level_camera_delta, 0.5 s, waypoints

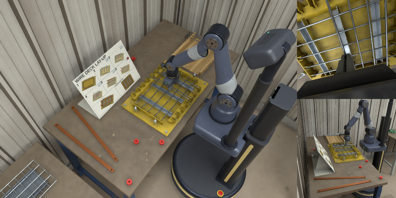R 137 1281 999, 0 100 0, 60 0 80, 5. Base. Camera 2220, 0 81 58, 100 0 0

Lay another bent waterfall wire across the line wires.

R499514501500500500495 B500500500
